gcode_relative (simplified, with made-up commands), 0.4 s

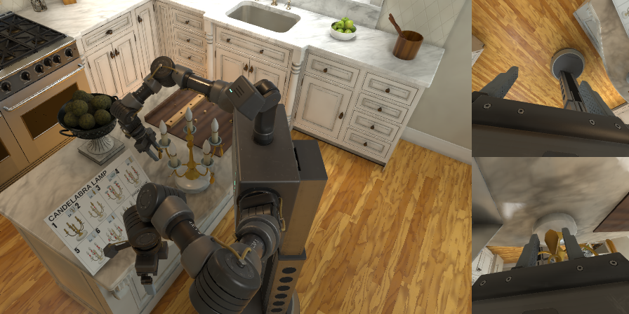R 459 -346 139, -48 10 -87, -24 -97 3, 42. L 360 361 441, 0 0 -100, 0 -100 0, 110. Base. Camera 196 809 1341, -6 -69 -73, -100 4 4

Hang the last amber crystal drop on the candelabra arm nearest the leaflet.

T1 G91 G1 X3.8 Y-1.1 Z6.7
